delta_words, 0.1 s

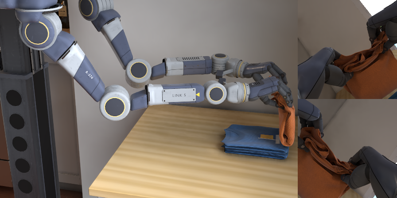R 421 508 1280, 77 64 5, 64 -77 4, 5, tips 14 30 124, 21 50 125, 1 50 127, -13 48 122, -28 49 110. L 435 510 1400, 63 64 -43, -53 76 37, 2, tips 18 -40 123, 21 -59 126, 4 -56 125, -13 -52 122, -27 -53 109. Base. Camera 707, 0 36 93, 100 1 0

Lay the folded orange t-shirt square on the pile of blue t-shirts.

R right 3 down 6 near 2 tipaway 0 close 5t504531488i499481491m504488493r500499500l500500500 L right 1 down 5 near 1 tipaway 0 close 2t501475488i499517493m500506497r500500500l500500500 B500500500
